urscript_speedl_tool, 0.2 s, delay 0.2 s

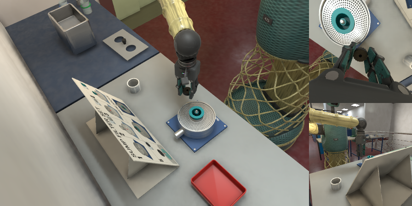R 47 745 634, -1 100 -2, -88 0 47, 35. Camera 875, -9 79 61, 99 11 0

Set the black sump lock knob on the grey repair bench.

speedl(in_tool([-0.078, 0.082, 0.171, 0.00, -0.01, 0.07]), a=5)
rq_move(198)
